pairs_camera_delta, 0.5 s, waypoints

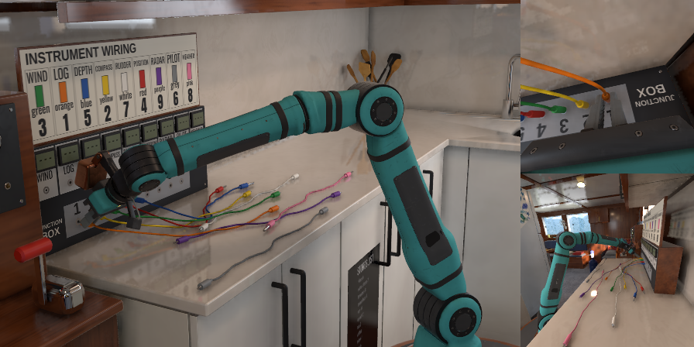R -395 109 1537, -65 54 54, -51 23 -83, 12. Camera 541, -2 -97 -25

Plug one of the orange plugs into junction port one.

position x=-11 y=-2 z=+6 grip=-12
